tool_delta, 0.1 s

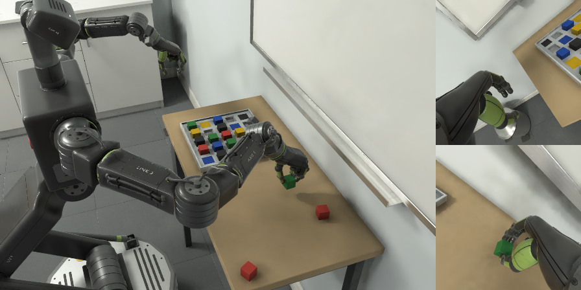R 184 846 933, 0 100 1, 95 0 32, 25, tips 14 26 124, 24 65 126, 7 66 125, -10 40 60, -21 40 55. L -197 756 1456, 0 100 0, -95 0 -31, 37, tips 15 -21 124, 23 -73 125, 6 -73 125, -10 -41 66, -21 -39 59. Base. Camera 1669, -2 61 79, 100 3 0

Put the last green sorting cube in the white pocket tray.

R543501483500500500485t503522493i498487496m499492496r500501497l500500499 L499500501500500500499t500500500i500500500m500500500r500500500l500500500 B500500500
